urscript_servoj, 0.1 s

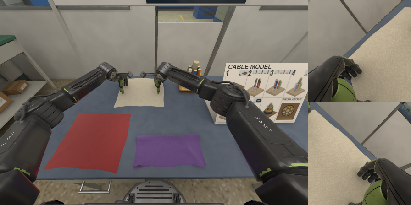R joints 79 8 -86 53 53 -58 48, 676 -20 828, 1 0 -100, 99 12 1, 61, tips 15 9 125, 21 85 125, 4 85 125, -13 86 121, -28 88 109. L joints 71 30 -71 65 52 -58 32, 676 199 826, 1 0 -100, -100 9 -1, 62, tips 15 -9 124, 21 -85 125, 4 -85 125, -13 -86 122, -28 -88 109. Torso joints 353. Base. Head 0 48. Camera 103 1 1320, 67 0 -74, 0 -100 0
servoj([1.3802, 0.1354, -1.5081, 0.9326, 0.9216, -1.0064, 0.8396]) # right
rq_move(92) # right
set_thumb([0.015, 0.009, 0.125]) # right
set_index([0.021, 0.085, 0.125]) # right
set_middle([0.004, 0.085, 0.125]) # right
set_ring([-0.013, 0.086, 0.121]) # right
set_little([-0.028, 0.088, 0.109]) # right
servoj([1.2361, 0.5253, -1.2372, 1.1343, 0.9129, -1.0126, 0.5537]) # left
rq_move(91) # left
set_thumb([0.015, -0.009, 0.124]) # left
set_index([0.021, -0.085, 0.125]) # left
set_middle([0.004, -0.085, 0.125]) # left
set_ring([-0.013, -0.086, 0.122]) # left
set_little([-0.028, -0.088, 0.109]) # left
set_torso([0.353])
set_base([0.000, 0.000, 0.0000])
set_head([0.0011, 0.8370])

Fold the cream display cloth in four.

servoj([1.3704, 0.1327, -1.5097, 0.9244, 0.9148, -0.9960, 0.8400]) # right
rq_move(91) # right
set_little([-0.028, 0.087, 0.109]) # right
servoj([1.2288, 0.5212, -1.2379, 1.1248, 0.9090, -1.0020, 0.5515]) # left
rq_move(90) # left
set_ring([-0.013, -0.085, 0.122]) # left
set_little([-0.027, -0.088, 0.109]) # left
